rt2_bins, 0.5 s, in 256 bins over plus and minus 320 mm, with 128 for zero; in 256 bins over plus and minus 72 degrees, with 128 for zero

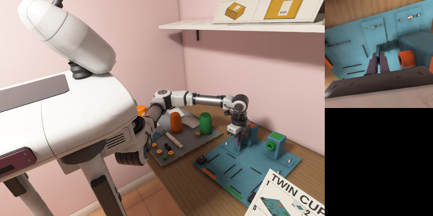R 739 -40 867, 0 0 -100, 100 10 0, 7. Base. Camera 141 -529 1508, 37 80 -48, 86 -48 -15

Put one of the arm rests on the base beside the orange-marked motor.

0 128 128 127 128 128 128 184 128 128 128
